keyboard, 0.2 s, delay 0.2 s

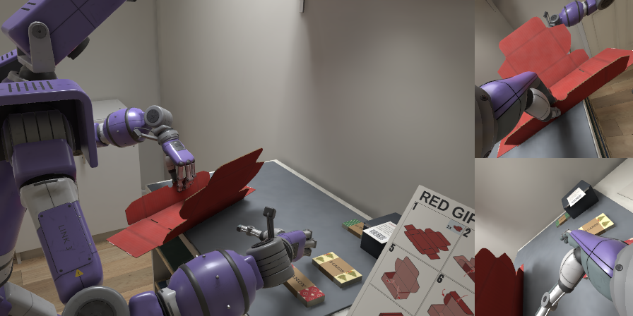R 88 498 813, -39 26 89, 91 27 32, 96, tips 15 -36 106, 21 130 107, 5 130 108, -12 131 104. L -157 540 1109, 6 99 -15, -70 15 70, 0, tips 15 -38 124, 20 -51 126, 4 -50 124, -12 -48 122. Base. Camera 1411, 1 37 93, 100 -2 0

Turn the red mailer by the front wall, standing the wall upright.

L> d5 s5 i2 q6 j5
